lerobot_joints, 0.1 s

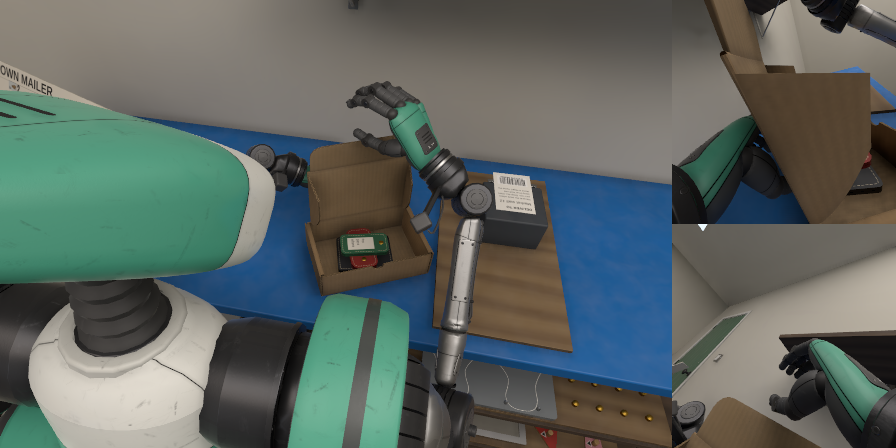R joints 25 19 9 115 114 -52 -57, 513 -133 1101, 47 86 -20, 9 17 98, 40, tips 15 19 124, 21 74 125, 4 74 125, -12 75 122, -27 77 109. L joints 54 11 -44 81 77 -57 -20, 538 -127 851, -16 -48 -86, -48 80 -36, 50, tips 15 -14 124, 21 -80 125, 4 -79 125, -13 -80 122, -27 -82 109. Torso joints 192. Base. Camera -81 -216 1513, 65 13 -74, 20 -98 0
{"right_j1.pos": 24.8, "right_j2.pos": 18.9, "right_j3.pos": 8.5, "right_j4.pos": 115.5, "right_j5.pos": 114.3, "right_j6.pos": -51.9, "right_j7.pos": -57.3, "right_grip.pos": 41, "right_thumb_x.pos": 15.0, "right_thumb_y.pos": 19.5, "right_thumb_z.pos": 124.2, "right_index_x.pos": 20.9, "right_index_y.pos": 74.3, "right_index_z.pos": 125.1, "right_middle_x.pos": 4.0, "right_middle_y.pos": 74.1, "right_middle_z.pos": 125.2, "right_ring_x.pos": -12.5, "right_ring_y.pos": 74.8, "right_ring_z.pos": 121.8, "right_little_x.pos": -27.1, "right_little_y.pos": 76.7, "right_little_z.pos": 109.2, "left_j1.pos": 54.4, "left_j2.pos": 11.2, "left_j3.pos": -44.2, "left_j4.pos": 80.7, "left_j5.pos": 76.8, "left_j6.pos": -57.0, "left_j7.pos": -19.8, "left_grip.pos": 52, "left_thumb_x.pos": 15.1, "left_thumb_y.pos": -14.3, "left_thumb_z.pos": 124.1, "left_index_x.pos": 20.6, "left_index_y.pos": -79.8, "left_index_z.pos": 125.2, "left_middle_x.pos": 3.7, "left_middle_y.pos": -79.5, "left_middle_z.pos": 125.1, "left_ring_x.pos": -12.6, "left_ring_y.pos": -79.6, "left_ring_z.pos": 121.5, "left_little_x.pos": -27.5, "left_little_y.pos": -81.9, "left_little_z.pos": 109.2, "t1.pos": 191.5, "forward.pos": 0.0, "left.pos": 0.0, "turn_left.pos": 0.0}

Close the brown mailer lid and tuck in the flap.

{"right_j1.pos": 27.5, "right_j2.pos": 15.0, "right_j3.pos": 7.0, "right_j4.pos": 111.0, "right_j5.pos": 115.3, "right_j6.pos": -52.2, "right_j7.pos": -62.1, "right_grip.pos": 41, "right_thumb_x.pos": 15.1, "right_thumb_y.pos": 19.2, "right_thumb_z.pos": 124.2, "right_index_x.pos": 20.9, "right_index_y.pos": 74.6, "right_index_z.pos": 125.2, "right_middle_x.pos": 4.0, "right_middle_y.pos": 73.7, "right_middle_z.pos": 124.8, "right_ring_x.pos": -12.5, "right_ring_y.pos": 74.6, "right_ring_z.pos": 121.8, "right_little_x.pos": -27.2, "right_little_y.pos": 76.5, "right_little_z.pos": 109.2, "left_j1.pos": 54.4, "left_j2.pos": 11.2, "left_j3.pos": -44.2, "left_j4.pos": 80.7, "left_j5.pos": 76.9, "left_j6.pos": -57.0, "left_j7.pos": -19.8, "left_grip.pos": 52, "left_thumb_x.pos": 15.8, "left_thumb_y.pos": -13.8, "left_thumb_z.pos": 124.7, "left_index_x.pos": 20.5, "left_index_y.pos": -79.7, "left_index_z.pos": 125.2, "left_middle_x.pos": 4.1, "left_middle_y.pos": -79.5, "left_middle_z.pos": 125.1, "left_ring_x.pos": -12.6, "left_ring_y.pos": -79.5, "left_ring_z.pos": 121.6, "left_little_x.pos": -27.5, "left_little_y.pos": -82.2, "left_little_z.pos": 109.2, "t1.pos": 191.6, "forward.pos": 0.0, "left.pos": 0.0, "turn_left.pos": 0.0}
